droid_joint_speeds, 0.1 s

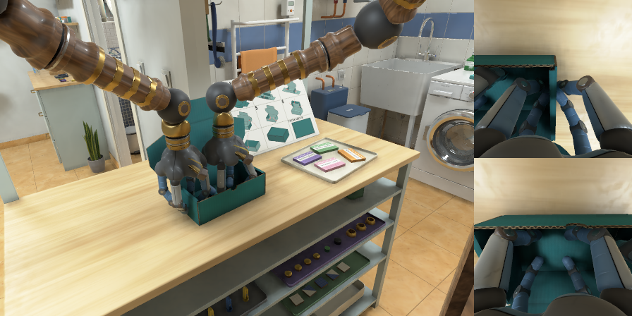R joints 33 53 -108 82 54 -71 14, 609 -76 881, 0 0 -100, 68 74 0, 69, tips 0 -44 179, 44 0 179, 0 44 179, -44 0 179. L joints 22 70 -125 84 69 -55 33, 603 60 888, 0 0 -100, -74 67 0, 13, tips 0 18 176, 15 -2 175, 3 -15 174, -14 4 174. Torso joints 623. Base. Camera -68 329 1377, 75 -49 -44, -57 -82 -4

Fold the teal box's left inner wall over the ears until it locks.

[0.00, 0.00, 0.00, 0.01, -0.01, 0.00, 0.01, 0.65, 0.000, 0.000, 0.000, 0.000, 0.000, 0.000, 0.000, 0.000, 0.000, 0.000, 0.000, 0.000, 0.01, 0.00, 0.00, 0.02, -0.01, 0.00, 0.01, 0.93, 0.000, 0.000, 0.000, 0.018, -0.004, 0.003, 0.000, 0.000, 0.000, 0.000, 0.000, 0.000, 0.001, 0.000, 0.000, 0.00]
